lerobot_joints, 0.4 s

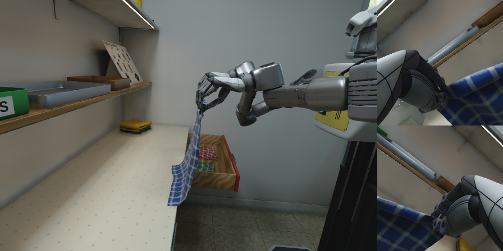R joints 46 27 -34 128 -2 -99 50, 655 -125 1204, 53 -1 -85, 85 0 53, 0, tips 17 41 134, 25 55 136, 6 56 135, -12 51 132. L joints 72 64 -76 133 13 -81 96, 656 161 1193, 53 0 -85, -85 0 -53, 0, tips 18 -44 133, 24 -59 135, 6 -60 134, -11 -56 131. Torso joints 798. Base. Camera 684 870 1313, 2 -96 -26, -100 -4 7
{"right_j1.pos": 45.6, "right_j2.pos": 26.6, "right_j3.pos": -34.0, "right_j4.pos": 127.9, "right_j5.pos": -1.5, "right_j6.pos": -99.2, "right_j7.pos": 50.1, "right_grip.pos": 0, "right_thumb_x.pos": 16.9, "right_thumb_y.pos": 40.5, "right_thumb_z.pos": 134.2, "right_index_x.pos": 24.9, "right_index_y.pos": 55.3, "right_index_z.pos": 135.5, "right_middle_x.pos": 6.1, "right_middle_y.pos": 55.7, "right_middle_z.pos": 135.1, "right_ring_x.pos": -11.5, "right_ring_y.pos": 51.2, "right_ring_z.pos": 131.6, "left_j1.pos": 72.2, "left_j2.pos": 64.1, "left_j3.pos": -76.2, "left_j4.pos": 133.1, "left_j5.pos": 13.0, "left_j6.pos": -81.4, "left_j7.pos": 95.9, "left_grip.pos": 0, "left_thumb_x.pos": 17.5, "left_thumb_y.pos": -43.6, "left_thumb_z.pos": 132.6, "left_index_x.pos": 24.1, "left_index_y.pos": -58.7, "left_index_z.pos": 134.6, "left_middle_x.pos": 6.1, "left_middle_y.pos": -59.8, "left_middle_z.pos": 134.5, "left_ring_x.pos": -11.4, "left_ring_y.pos": -55.9, "left_ring_z.pos": 131.3, "t1.pos": 798.2, "forward.pos": 0.0, "left.pos": 0.0, "turn_left.pos": 0.0}

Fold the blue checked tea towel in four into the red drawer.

{"right_j1.pos": 49.2, "right_j2.pos": 26.2, "right_j3.pos": -31.9, "right_j4.pos": 129.4, "right_j5.pos": 0.7, "right_j6.pos": -103.4, "right_j7.pos": 49.1, "right_grip.pos": 0, "right_thumb_x.pos": 17.9, "right_thumb_y.pos": 51.4, "right_thumb_z.pos": 131.0, "right_index_x.pos": 23.4, "right_index_y.pos": 48.4, "right_index_z.pos": 132.6, "right_middle_x.pos": 5.9, "right_middle_y.pos": 51.7, "right_middle_z.pos": 133.1, "right_ring_x.pos": -11.5, "right_ring_y.pos": 51.2, "right_ring_z.pos": 131.6, "left_j1.pos": 74.9, "left_j2.pos": 65.3, "left_j3.pos": -73.6, "left_j4.pos": 135.3, "left_j5.pos": 17.3, "left_j6.pos": -83.4, "left_j7.pos": 94.4, "left_grip.pos": 0, "left_thumb_x.pos": 17.6, "left_thumb_y.pos": -49.6, "left_thumb_z.pos": 130.5, "left_index_x.pos": 23.3, "left_index_y.pos": -54.6, "left_index_z.pos": 132.9, "left_middle_x.pos": 6.1, "left_middle_y.pos": -58.3, "left_middle_z.pos": 133.8, "left_ring_x.pos": -11.4, "left_ring_y.pos": -56.5, "left_ring_z.pos": 131.3, "t1.pos": 798.2, "forward.pos": -0.2, "left.pos": -0.3, "turn_left.pos": 0.0}
